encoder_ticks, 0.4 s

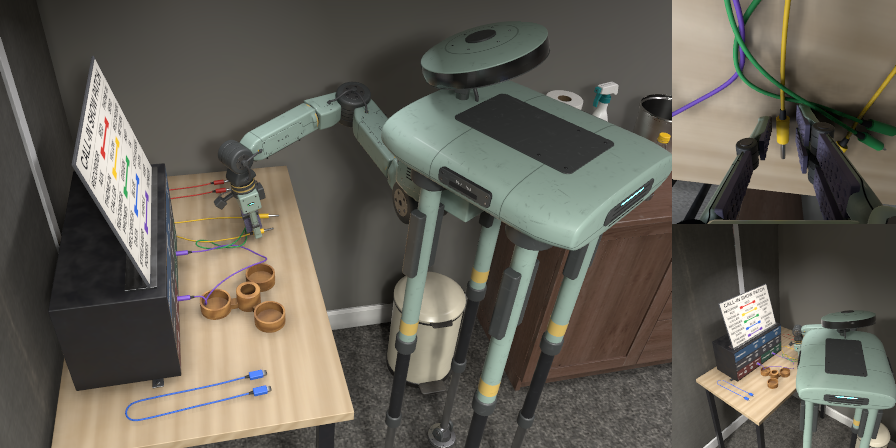R joints 20 103 -94 110 -76 90 17, 600 229 22, -5 -15 -99, 95 -33 0, 26. Torso joints 610. Base. Camera -558 1023 1154, 57 -54 -62, -67 -74 3
2280,3224,976,3297,1183,3077,2241,26,610,0,0,2048

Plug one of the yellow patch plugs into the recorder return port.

2276,3222,973,3295,1180,3075,2235,0,610,0,0,2048
